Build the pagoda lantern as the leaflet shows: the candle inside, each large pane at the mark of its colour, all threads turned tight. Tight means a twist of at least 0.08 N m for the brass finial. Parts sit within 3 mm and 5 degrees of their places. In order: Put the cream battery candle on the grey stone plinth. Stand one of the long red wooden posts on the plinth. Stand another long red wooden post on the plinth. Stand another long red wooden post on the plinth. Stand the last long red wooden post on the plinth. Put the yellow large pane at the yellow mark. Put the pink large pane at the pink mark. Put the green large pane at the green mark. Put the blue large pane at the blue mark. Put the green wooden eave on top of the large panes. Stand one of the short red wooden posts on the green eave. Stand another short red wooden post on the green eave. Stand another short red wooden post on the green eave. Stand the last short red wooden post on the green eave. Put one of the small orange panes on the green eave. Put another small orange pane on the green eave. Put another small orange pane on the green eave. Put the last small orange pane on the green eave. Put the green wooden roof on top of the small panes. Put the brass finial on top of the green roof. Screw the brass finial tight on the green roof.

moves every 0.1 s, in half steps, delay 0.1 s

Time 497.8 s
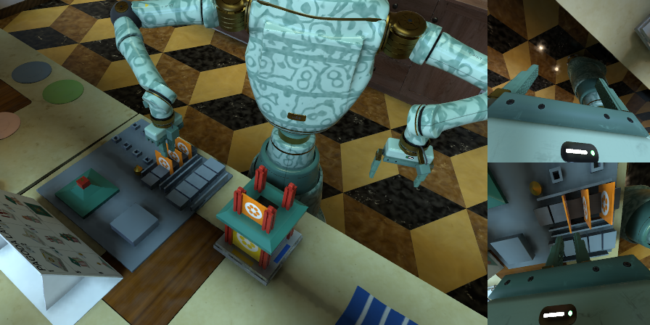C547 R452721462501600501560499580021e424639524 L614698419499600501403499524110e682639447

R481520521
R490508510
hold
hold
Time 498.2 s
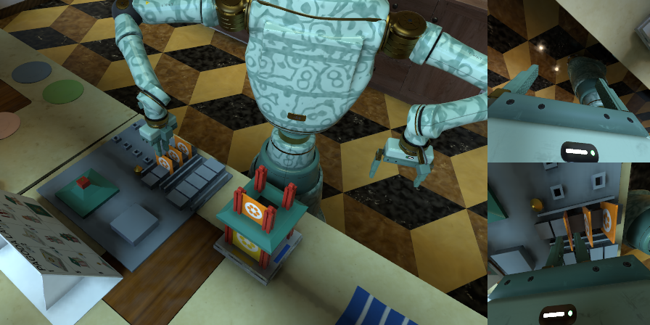C547 R448725466500600501560499580021e424639526 L614698419499600501403499524110e682639447

hold
hold
hold
R501500498
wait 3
R502512501
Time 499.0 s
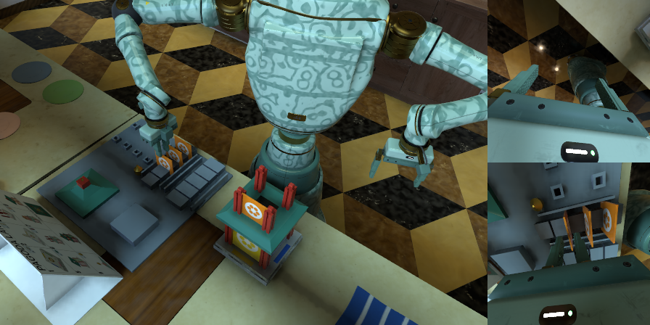C547 R449725465500600501560499580021e424639526 L614698419499600501403499524110e682639447

R502526501
R500544500
R498552499
R500552500
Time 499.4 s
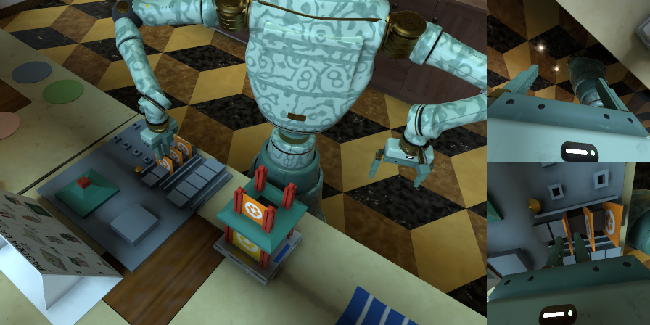C547 R449730465500600501560499580021e424641524 L614698419499600500403499524110e682639447

R499542502
R500524500
R502510501
R500502500
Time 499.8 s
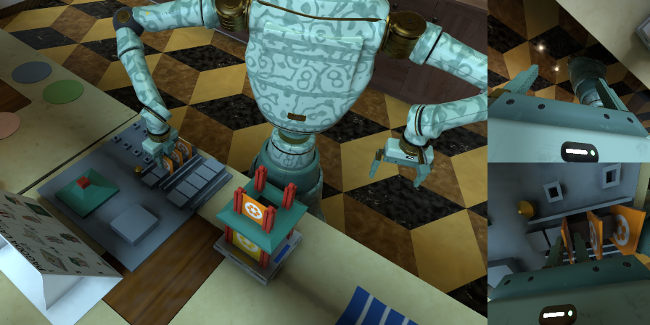C547 R449740465501600501560499580021e425644521 L614698419499600501403499524110e682639447

hold
R500500500
R500500500500500500479
hold
